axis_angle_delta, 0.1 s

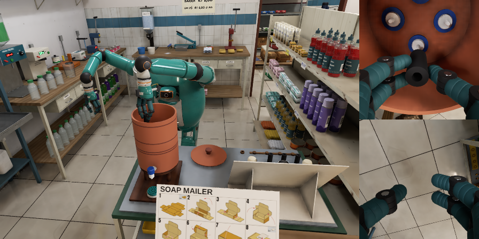R 308 -474 980, 0 0 -100, 2 100 0, 28, tips 0 -23 145, 12 22 146, -12 22 147. L 599 112 1177, 7 -2 -100, 51 86 2, 17, tips 0 17 145, 12 -17 146, -12 -16 146. Base. Camera 1433 622 1666, -81 -34 -47, -36 93 -4

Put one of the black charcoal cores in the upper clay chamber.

right position: 0.0 0.0 0.0; rotation: 0.83 -0.51 -0.24 0.1; gripper: 2.8; thumb: 0.0 0.0 0.0; index: 0.0 0.0 0.0; middle: 0.0 0.0 0.0
left position: 0.5 -0.2 -2.4; rotation: 0.23 0.97 0.01 3.6; gripper: 0.2; thumb: 0.0 -0.5 -0.2; index: 0.0 0.5 -0.1; middle: 0.0 0.4 -0.1
base: 0.0 0.0 0.0
